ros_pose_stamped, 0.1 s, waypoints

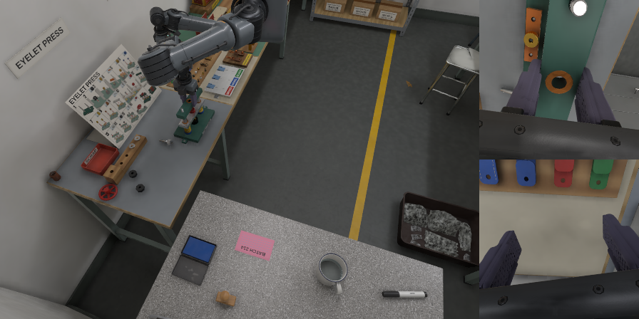R 516 -138 935, 0 0 -100, 0 100 0, 94. L 312 230 959, 0 0 -100, -97 24 0, 40. Base. Camera -63 1172 1919, 9 -55 -83, -99 -12 -4
right_pose: {position: {x: 0.5160, y: -0.1380, z: 0.9351}, orientation: {x: 0.000, y: -1.000, z: 0.000, w: 0.000}}
right_gripper: {position: 0.0940}
left_pose: {position: {x: 0.3117, y: 0.2302, z: 0.9589}, orientation: {x: -0.615, y: 0.789, z: 0.001, w: 0.000}}
left_gripper: {position: 0.0399}
base: {forward: 0.0000, left: 0.0000, turn_left: 0.000}

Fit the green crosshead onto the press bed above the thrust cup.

right_pose: {position: {x: 0.5165, y: -0.1381, z: 0.9357}, orientation: {x: 0.000, y: -1.000, z: 0.000, w: 0.000}}
left_pose: {position: {x: 0.3124, y: 0.2307, z: 0.9589}, orientation: {x: -0.615, y: 0.789, z: 0.000, w: -0.001}}
left_gripper: {position: 0.0499}
base: {forward: 0.0002, left: 0.0002, turn_left: 0.000}
